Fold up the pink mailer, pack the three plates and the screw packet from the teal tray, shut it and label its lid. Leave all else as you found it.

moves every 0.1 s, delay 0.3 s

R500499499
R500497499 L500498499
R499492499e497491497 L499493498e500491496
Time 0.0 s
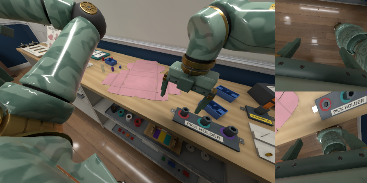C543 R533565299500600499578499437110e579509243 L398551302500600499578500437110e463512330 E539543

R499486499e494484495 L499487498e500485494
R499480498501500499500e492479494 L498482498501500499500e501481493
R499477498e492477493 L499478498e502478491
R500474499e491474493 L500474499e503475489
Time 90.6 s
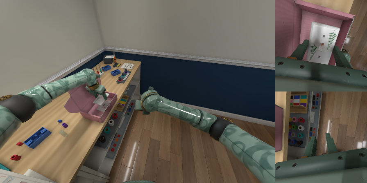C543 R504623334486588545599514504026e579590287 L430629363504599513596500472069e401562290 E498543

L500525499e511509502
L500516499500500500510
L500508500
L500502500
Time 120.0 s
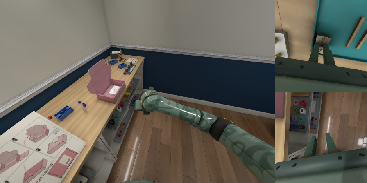C543 R504623334486588545599514504026e579590287 L325646231505600498532500595013e364546196 E498543

L503502511
L503502511
L502502510
L502502509
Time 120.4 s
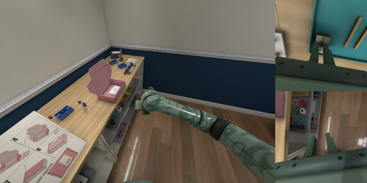C543 R504623335486588545599514504026e579590287 L325646234505600498532501595012e364546197 E498543

L502502507
hold
hold
hold
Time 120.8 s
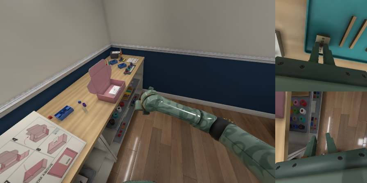C543 R504623335486588545599514504026e579590287 L326646237505600498532501595012e363545199 E498543

L500495502
L501490503501500499540
L501492501501500500540
L501497500500500500534
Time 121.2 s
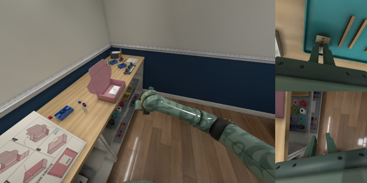C543 R504623335486588545599514504026e579590287 L326646237505600498532500595013e363545199 E498543

L500499499
L500501500
L500504500
L500508500
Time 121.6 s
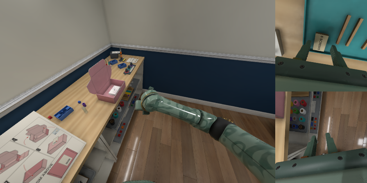C543 R504623335486588545599514504026e579590287 L326643238505600498532500595054e364545198 E498543

L500511499
L500511500
L500506500
L501501500500500500495
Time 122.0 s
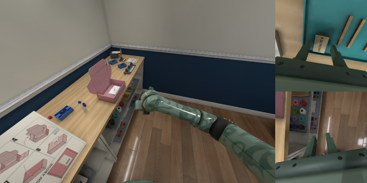C543 R504623334486588545599514504026e579590287 L326646238506600498532500595054e363545199 E498543

hold
L500499500500500500495
hold
L500500500500500500495
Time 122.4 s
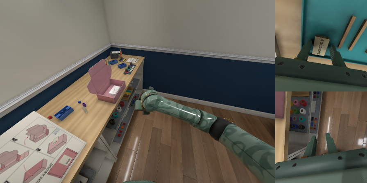C543 R504623334486588545599514504026e579590287 L327648238506600498532500595049e363546201 E498543

hold
L500500499500500500495
hold
L500499500500500500495
